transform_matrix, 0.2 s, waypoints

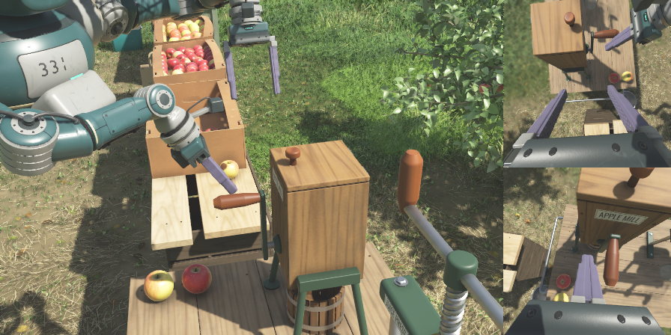R 347 174 324, 36 40 -85, 74 -67 0, 0. L 302 336 462, 27 -26 -93, -70 -72 -1, 80. Camera 905 -489 827, -53 70 -47, 81 58 -5
right matrix: 0.565 0.745 0.355 0.347 0.631 -0.667 0.395 0.174 0.531 0.001 -0.847 0.324; gripper: 0.000
left matrix: 0.661 -0.699 0.273 0.302 -0.651 -0.715 -0.255 0.336 0.374 -0.009 -0.927 0.462; gripper: 0.080

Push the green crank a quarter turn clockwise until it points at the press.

right matrix: 0.581 0.727 0.366 0.356 0.616 -0.687 0.386 0.165 0.531 0.001 -0.847 0.323; gripper: 0.001
